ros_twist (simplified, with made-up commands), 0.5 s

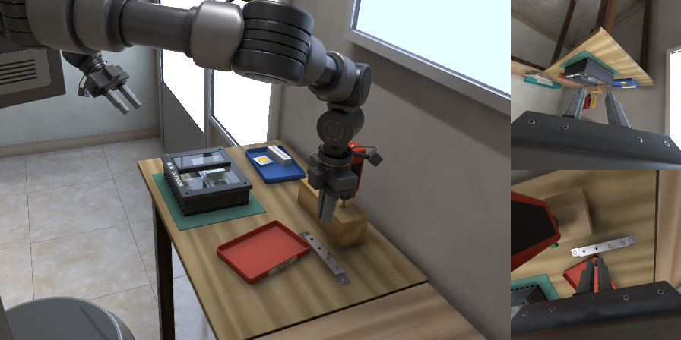R 461 -588 98, -1 0 -100, -36 -93 0, 8. L 381 27 149, 21 -79 -57, 97 26 0, 36. Base. Camera -219 -1026 658, 63 59 -50, 71 -70 6

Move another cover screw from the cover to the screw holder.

right_twist: {linear: {x: 0.000, y: -0.004, z: -0.069}, angular: {x: 0.00, y: 0.00, z: 0.00}}
right_gripper: {position: 0.006}
left_twist: {linear: {x: 0.000, y: 0.000, z: 0.000}, angular: {x: 0.00, y: 0.00, z: 0.00}}
left_gripper: {position: 0.036}
cmd_vel: {linear: {x: 0.000, y: 0.000}, angular: {z: 0.000}}
